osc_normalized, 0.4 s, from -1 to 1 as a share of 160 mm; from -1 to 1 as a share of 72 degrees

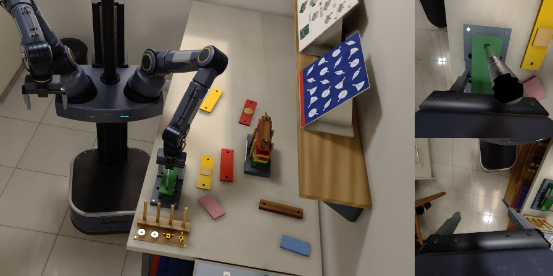R 391 -213 382, 0 0 -100, 0 100 0, 110. L 472 231 74, 0 0 -100, 27 96 0, 67. Base. Camera 1623 23 1535, -66 19 -72, 15 98 13

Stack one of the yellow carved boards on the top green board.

[0.000, 0.000, 0.000, 0.000, 0.000, 0.000, -1.00, 0.031, 0.124, 0.160, 0.000, 0.001, 0.006, -0.31, 0.000, 0.000, 0.000]
